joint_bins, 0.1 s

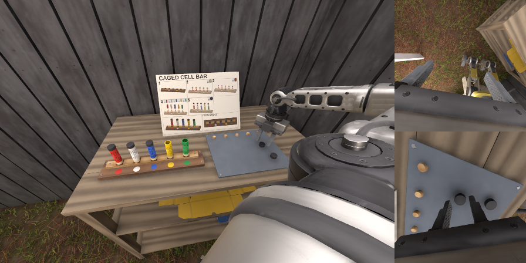R joints 72 115 -91 103 -87 71 -101, 212 -581 36, 0 0 -100, -100 3 0, 38. L joints -4 127 25 107 131 -95 29, 340 331 318, 0 0 -100, 0 -100 0, 110. Torso joints 409. Base. Head -44 38. Camera 102 -60 436, 57 -54 -62, -69 -72 0

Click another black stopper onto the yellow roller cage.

130 127 122 127 126 124 129 88 128 127 128 129 127 129 128 255 130 128 128 128 128 128
